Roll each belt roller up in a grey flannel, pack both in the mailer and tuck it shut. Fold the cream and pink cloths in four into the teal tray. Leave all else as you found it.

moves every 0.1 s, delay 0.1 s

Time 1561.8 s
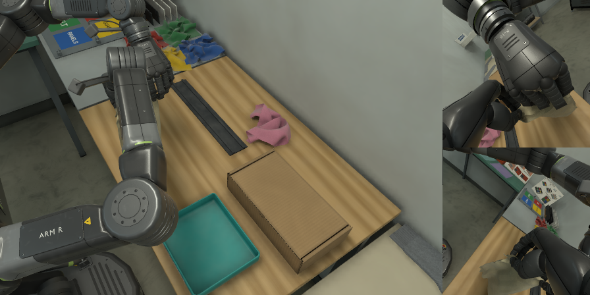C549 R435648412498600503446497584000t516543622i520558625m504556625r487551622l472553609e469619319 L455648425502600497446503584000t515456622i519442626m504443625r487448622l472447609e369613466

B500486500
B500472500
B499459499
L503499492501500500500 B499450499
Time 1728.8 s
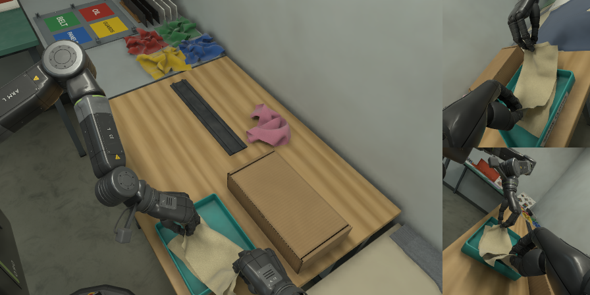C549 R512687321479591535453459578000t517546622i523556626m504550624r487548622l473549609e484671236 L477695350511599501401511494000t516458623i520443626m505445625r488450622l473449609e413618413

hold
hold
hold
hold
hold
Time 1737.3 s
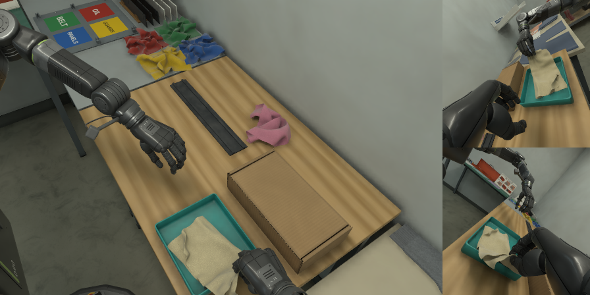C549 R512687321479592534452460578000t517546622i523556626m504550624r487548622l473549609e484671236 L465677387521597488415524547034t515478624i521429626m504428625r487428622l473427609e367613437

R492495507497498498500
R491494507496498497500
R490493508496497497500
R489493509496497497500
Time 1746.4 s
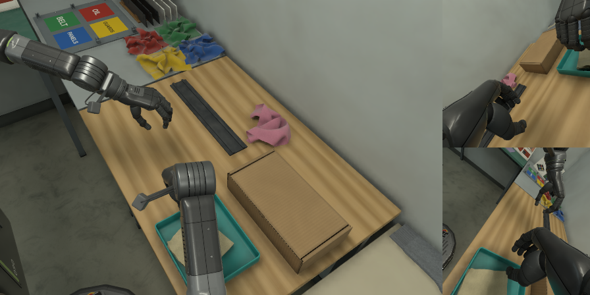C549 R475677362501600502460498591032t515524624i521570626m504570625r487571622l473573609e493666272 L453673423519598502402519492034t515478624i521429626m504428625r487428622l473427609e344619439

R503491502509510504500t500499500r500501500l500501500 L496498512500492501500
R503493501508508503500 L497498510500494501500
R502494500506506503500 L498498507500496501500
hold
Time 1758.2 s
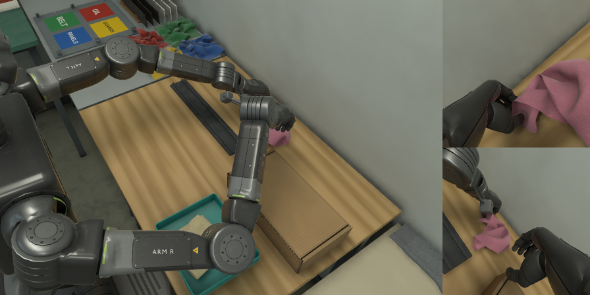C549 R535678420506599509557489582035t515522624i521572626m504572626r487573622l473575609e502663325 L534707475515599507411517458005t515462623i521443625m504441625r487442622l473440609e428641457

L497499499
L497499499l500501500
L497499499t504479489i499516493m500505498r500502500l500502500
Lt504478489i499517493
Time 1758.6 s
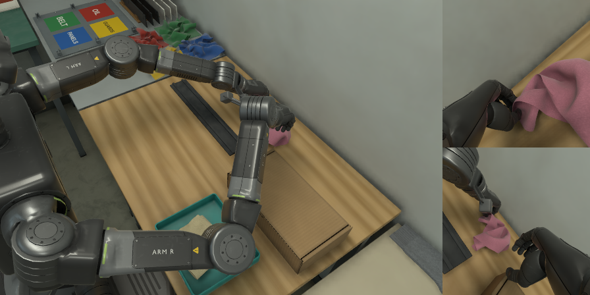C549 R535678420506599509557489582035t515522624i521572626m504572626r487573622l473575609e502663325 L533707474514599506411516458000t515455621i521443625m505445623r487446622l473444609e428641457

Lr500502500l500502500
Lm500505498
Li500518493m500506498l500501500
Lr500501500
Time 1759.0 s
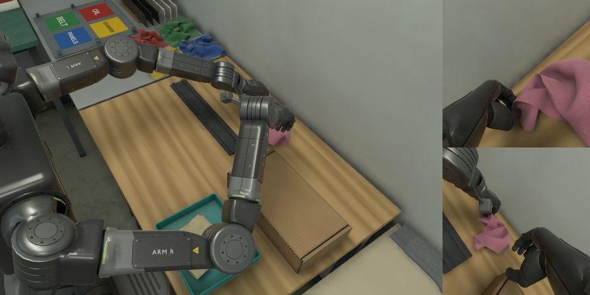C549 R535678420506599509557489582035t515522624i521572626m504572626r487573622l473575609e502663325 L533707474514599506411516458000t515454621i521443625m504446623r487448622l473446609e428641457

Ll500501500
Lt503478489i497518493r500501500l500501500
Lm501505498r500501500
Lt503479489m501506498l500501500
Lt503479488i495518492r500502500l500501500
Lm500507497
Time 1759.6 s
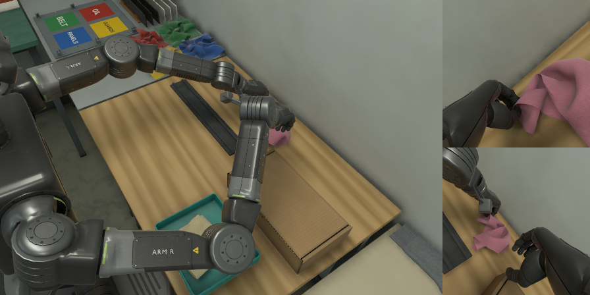C549 R535678420506599509557489582035t515522624i521572626m504572626r487573622l473575609e502663325 L533707474514599506411516458000t515452621i523444626m505446624r487449622l473447609e428641457

Li496519492l500501500
L497497500
L496494500
L495491500501500499500t507479489
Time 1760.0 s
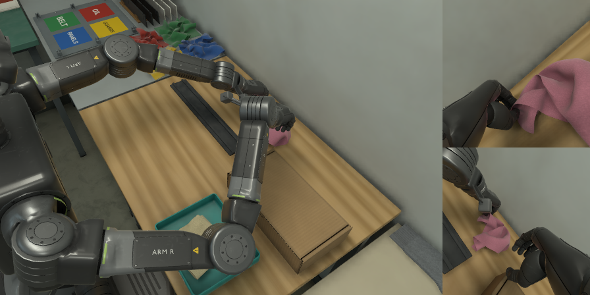C549 R535678420506599509557489582035t515522624i521572626m504572626r487573622l473575609e502663325 L533706475514599506411516458000t511452621i517443626m503447624r487451622l473448609e427641458

L495488499502500498500
L494487499
L494486500501500498500
L493486501
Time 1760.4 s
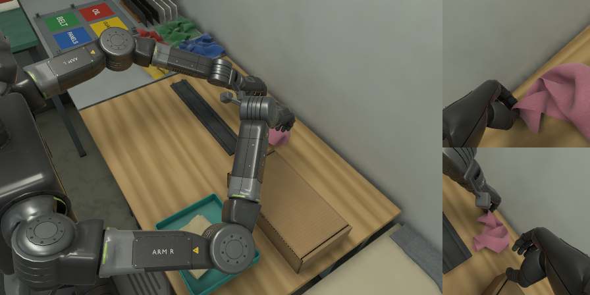C549 R535678420506599509557489582035t515522624i521572626m504572626r487573622l473575609e502663325 L531701475517598508411519458000t512452621i517443626m504447624r487451622l473448609e425636461

L491484501501501498500
L489482502t507478489
L488481502501500498500
L488481503
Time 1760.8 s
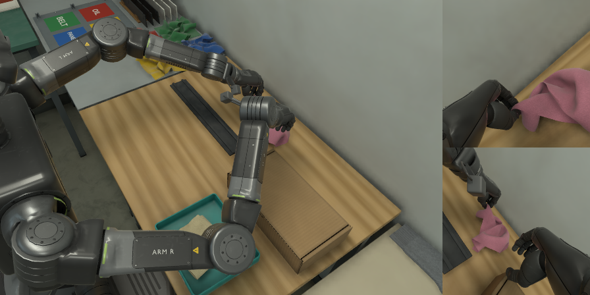C549 R535678420506599509557489582035t515522624i521572626m504572626r487573622l473575609e502663325 L527695476519598509411522459000t511452621i517443626m503447624r487451622l473448609e420631465

L488482503500500498500l500501500
L489485502500500498500
L491488501t507478488i502521491
L495492500
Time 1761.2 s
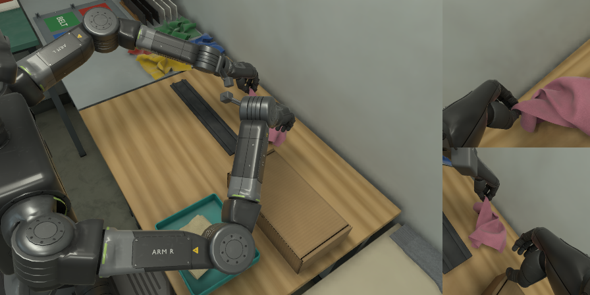C549 R535678420506599509557489582035t515522624i521572626m504572626r487573622l473575609e502663325 L523689477522597510412524459000t513452621i520443626m504446625r487451622l473449609e415627469

hold
Li494517492
Li492515493m501508496
Li492513494
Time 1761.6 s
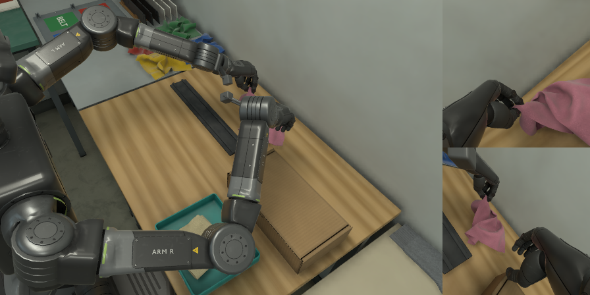C549 R535678420506599509557489582035t515522624i521572626m504572626r487573622l473575609e502663325 L523688477521597510412524459000t514450620i527448625m504445625r487451622l473449609e415626469

Li493514493
Li496517493
L499499500501500499500
Li497517492
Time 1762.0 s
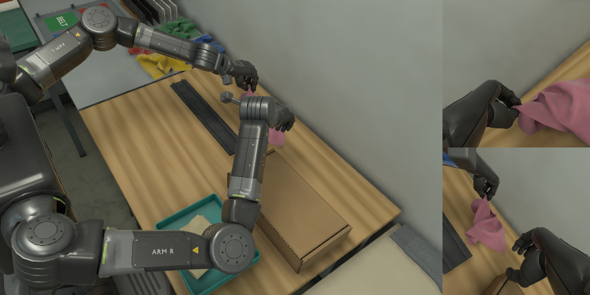C549 R535678420506599509557489582035t515522624i521572626m504572626r487573622l473575609e502663325 L523688477522597510412524459000t510450620i518445626m504444625r487451622l473449609e415626469

L498499500500500500500i502519491
Lr500501500
hold
hold
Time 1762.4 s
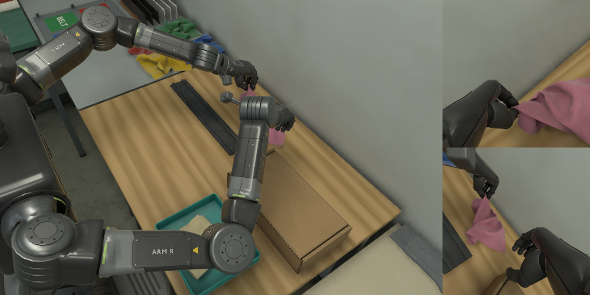C549 R535678420506599509557489582035t515522624i521572626m504572626r487573622l473575609e502663325 L523688477522597510412524459000t510449620i517445626m504443626r487451622l473449609e414626469

L499499499
hold
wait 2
L499498499
R498498499500500499500 L498492499
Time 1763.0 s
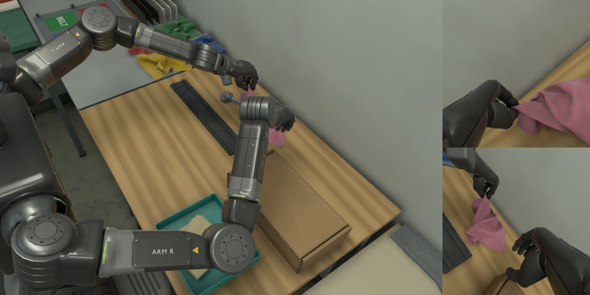C549 R535678420506599509557489582035t515522624i521572626m504572626r487573622l473575609e502663325 L523688477522597510412524459000t510449620i518445626m504443626r487452622l473449609e414626469

R497498497501500499500 L497486498501500499500
R495498496502499498500 L496479497501500498500
R495498495503498498500 L496476496
R494497495503498498500 L496472496501500498500
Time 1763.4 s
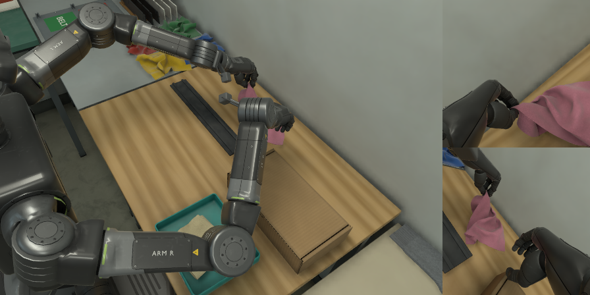C549 R534678419508599511556487582035t515522624i521572626m504572626r487573622l473575609e502664322 L522682476523597511412526459000t510449620i518445626m504443626r487452622l473449609e412623470

R494498494503498498500 L495470496501500498500
R493498495504498497500 L495468495501500498500
R493497495504498497500 L495468495501500498500e492483499
R493497495504498498500 L494469495501500498500e493484499
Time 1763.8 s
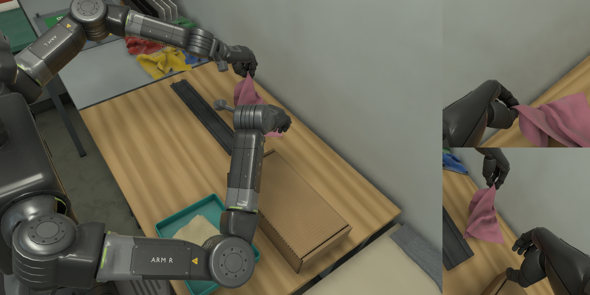C549 R532677417511598516553481583035t515522624i521572626m504572626r487573622l473575609e502667317 L521670475526596512413529460000t510449620i518445626m504443626r487452622l473449609e409616470

R493497495504498498500 L494469495501500498500e493485499
R493498495504498497500 L494470495501500498500e494487499
R492498495504497497500 L494471495501500497500i502519492e493487499
R492498495504497498500 L494471494501499497500
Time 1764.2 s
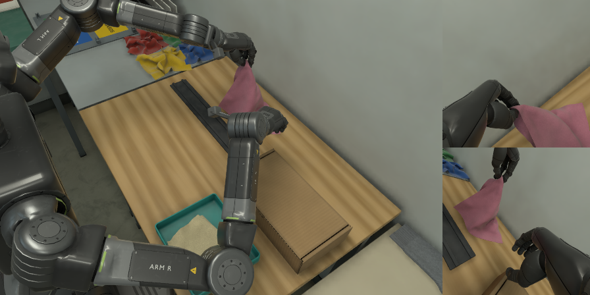C549 R530677415514597522549474583035t515522624i521572626m504572626r487573622l473575609e501669312 L519658473529595514414532460000t510450620i518445626m504443626r487452622l473449609e405610470

R492497495505497498500 L494469494501499497500
R491498495505497497500 L493470493501499498500
R492498495505497497500 L492470493502499497500
R491498495505497497500e497503486 L491471493502499497500
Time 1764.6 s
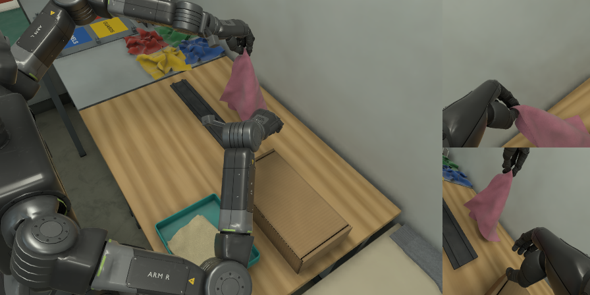C549 R527676413516594529544466583035t515522624i521572626m504572626r487573622l473575609e500672307 L517645470532593516416536459000t510450620i518445626m504443626r487452622l473449609e402605470

R491497495506497497500 L491471493501499497500
R491497495506497498500 L491474494501499498500
R491498495505497498500 L491476494501499498500e493489497
R490498495505497498500 L491476495501499498500e492487496
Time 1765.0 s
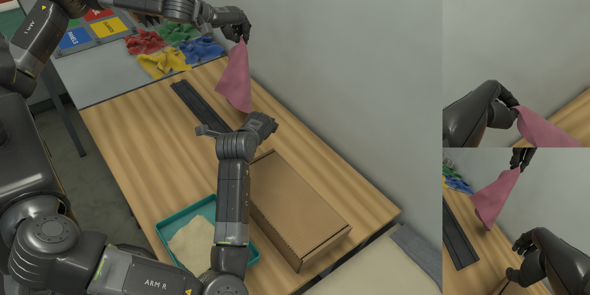C549 R523675412518591538540458582035t515522624i521572626m504572626r487573622l473575609e499673301 L514634468536592518418540459000t510450620i518445626m504443626r487452622l473449609e398600469

R489498496505497497500 L490477494501499498500
R490498496506497497500 L489476494501499497500
R489498497506497498500 L488477494501499497500
R489498497505497498500 L488478495501499498500
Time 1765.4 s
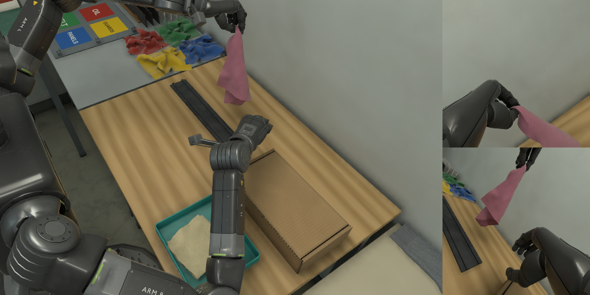C549 R520675410520587546534450580035t515522624i521572626m504572626r487573622l473575609e496676296 L510625466539590520420544459000t510450620i518445626m504443626r487452622l473449609e394596468

R489498497505497498500 L488479495501499498500
R488498498506497498500 L488481494501499498500
R488498498505497498500 L487483493501499498500
R488498498505497498500 L487486494501498499500e491491497
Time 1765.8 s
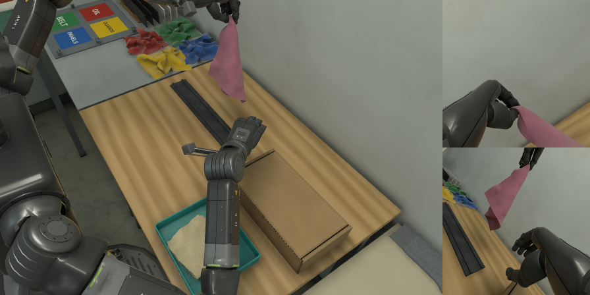C549 R515674410520582553529443577035t515522624i521572626m504572626r487573622l473575609e494679293 L505617463541588522422547458000t510450620i518445626m504443626r487452622l473449609e391593468

R488498498505497498500 L487488494e491491497
R488499499505498498500 L486491494e491493498
R487499500506498498500 L485493493500498500500
R486500501506497499500 L484494493
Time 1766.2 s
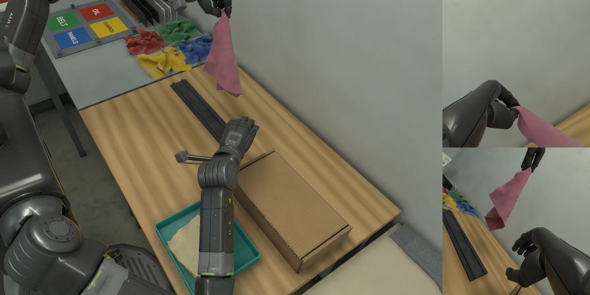C549 R511673409521578560525437574035t515522624i521572626m504572626r487573622l473575609e491682290 L500613461541588523423547457000t510450620i518445626m504443626r487452622l473449609e387590467

R485499502506497499500 L483493493500498500500
R485499502505498498500 L483494493500497500500
R485499503505498498500 L483495493500497500500
R486499503505498498500 L484496493500498500500
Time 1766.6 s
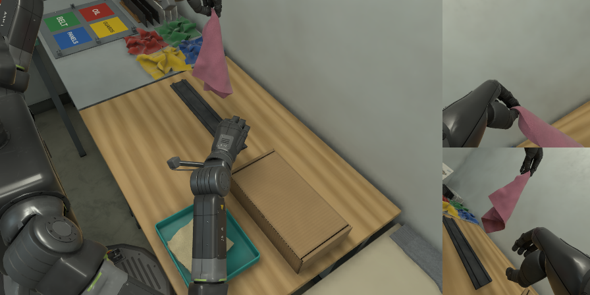C549 R505673410520572566521431569035t515522624i521572626m504572626r487573622l473575609e488686289 L494610458540588525425547454000t510450620i518445626m504443626r487452622l473449609e382588467

R488499502505498499500 L486496494500498500500
R490499502 L489497495500498500500
R492499501502499499500 L491498496
hold
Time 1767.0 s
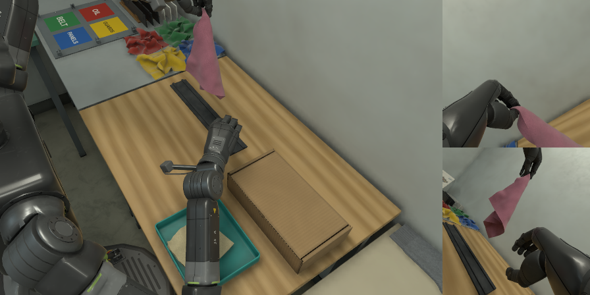C549 R500673412519568571518427565035t515522624i521572626m504572626r487573622l473575609e486689290 L489609456540588526426548452000t510450620i518445626m504443626r487452622l473449609e380587467

R498499500501500500500
hold
hold
hold
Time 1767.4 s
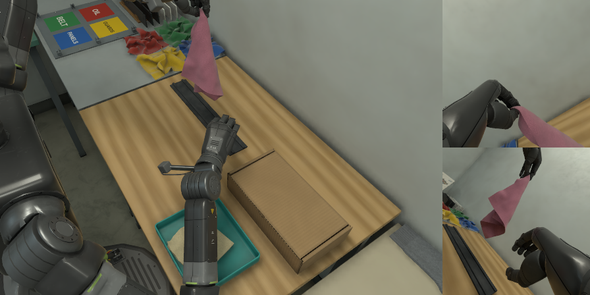C549 R500673412519567572518426565035t515522624i521572626m504572626r487573622l473575609e486690290 L488609456540588526426547452000t510450620i518445626m504443626r487452622l473449609e380587467

hold
hold
hold
hold
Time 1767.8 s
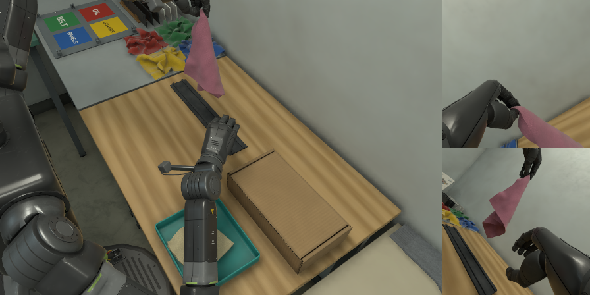C549 R500673412519567572518426565035t515522624i521572626m504572626r487573622l473575609e486690290 L488609455540588526426547452000t510450620i518445626m504443626r487452622l473449609e380587467

hold
hold
hold
hold
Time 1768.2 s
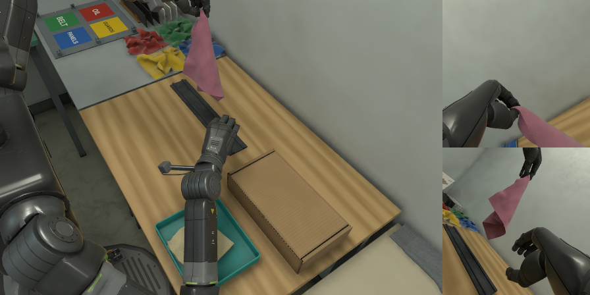C549 R500673412519567572518426565035t515522624i521572626m504572626r487573622l473575609e486690290 L488609455539588526426547452000t510450620i518445626m504443626r487452622l473449609e380587467

hold
hold
hold
hold
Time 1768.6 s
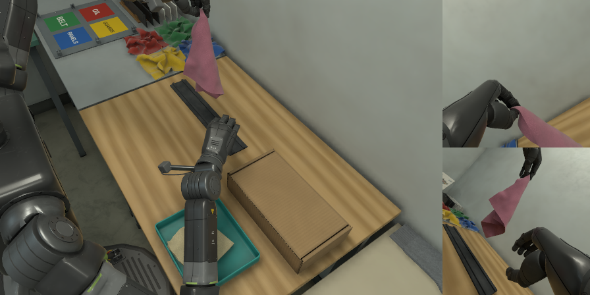C549 R500673412519567572518426565035t515522624i521572626m504572626r487573622l473575609e486690290 L488609455539588526426547452000t510450620i518445626m504443626r487452622l473449609e380587467

hold
hold
hold
hold
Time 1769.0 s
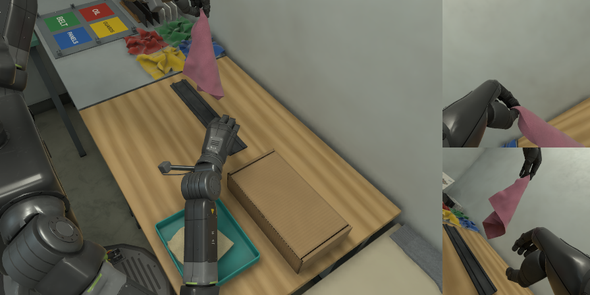C549 R500673412519567572518426565035t515522624i521572626m504572626r487573622l473575609e486690290 L488609455539588526426547452000t510450620i518445626m504443626r487452622l473449609e380587467

hold
hold
hold
hold
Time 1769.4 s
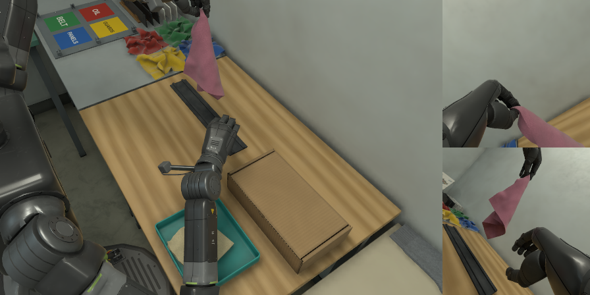C549 R500673412519567572518426565035t515522624i521572626m504572626r487573622l473575609e486690290 L488609455539588526426547452000t510450620i518445626m504443626r487452622l473449609e380587467

hold
hold
hold
hold
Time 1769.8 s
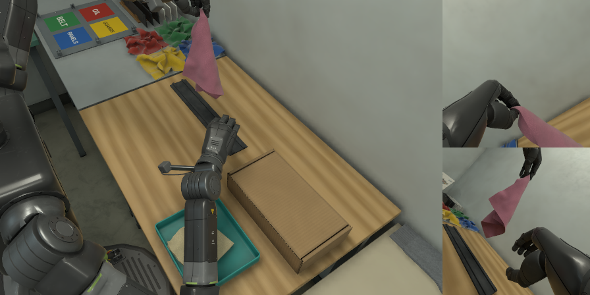C549 R500673412519567572518426565035t515522624i521572626m504572626r487573622l473575609e486690290 L488609455539588526426547452000t510450620i518445626m504443626r487452622l473449609e380587467

hold
hold
hold
hold
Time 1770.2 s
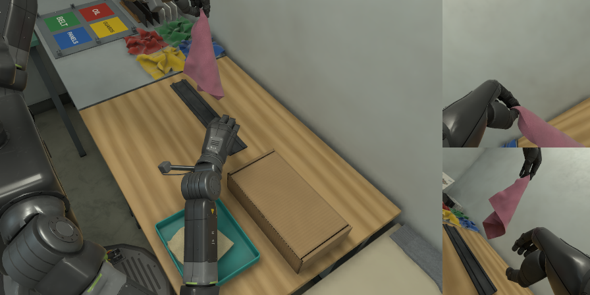C549 R500673412519567572518426565035t515522624i521572626m504572626r487573622l473575609e486690290 L488609455539588526426547452000t510450620i518445626m504443626r487452622l473449609e380587467

hold
B495502500
B483506500
B469511500
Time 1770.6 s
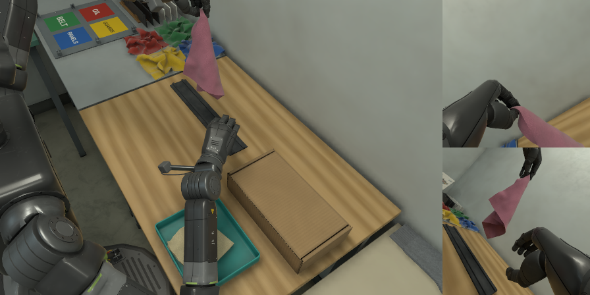C549 R499674412519567572518426565035t515522624i521572626m504572626r487573622l473575609e482690289 L488610455539588526426547452000t510450620i518445626m504443626r487452622l473449609e376587466

B457515500
B449518500
B446519500
B450518500
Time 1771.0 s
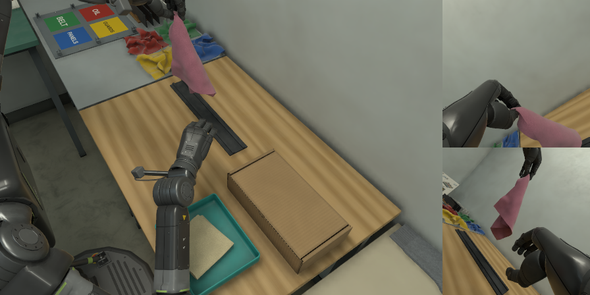C549 R478673406520567572518426564035t515522624i521572626m504572626r487573622l473575609e461690283 L466609450540588526426548453000t510450620i518445626m504443626r487452622l473449609e355587461

B459515500
B471511500
L505501501 B485505500
hold
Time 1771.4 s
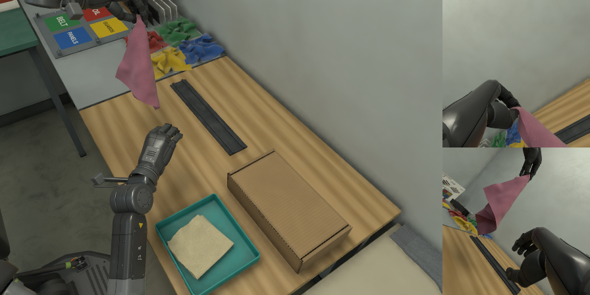C549 R460673403520567572518426565035t515522624i521572626m504572626r487573622l473575609e447690280 L448609446540588526426548452000t510450620i518445626m504443626r487452622l473449609e342588458

hold
hold
hold
hold
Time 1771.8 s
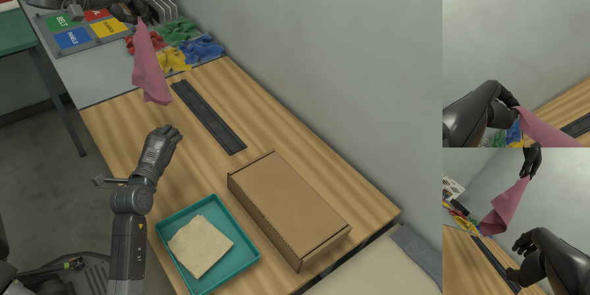C549 R462674403519567572518426565035t515522624i521572626m504572626r487573622l473575609e448690280 L451610446539588526426547452000t510450620i518445626m504443626r487452622l473449609e342587458

hold
hold
hold
hold
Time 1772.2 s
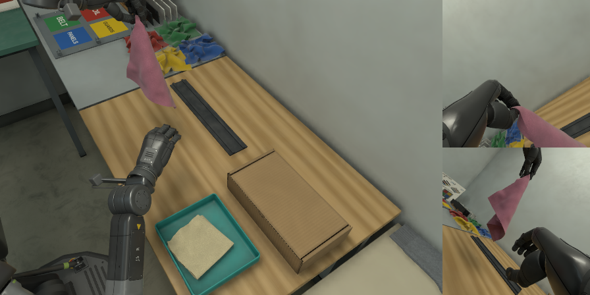C549 R461673403520567572518426565035t515522624i521572626m504572626r487573622l473575609e447690280 L450609446540588526426547452000t510450620i518445626m504443626r487452622l473449609e341587458

hold
hold
hold
hold
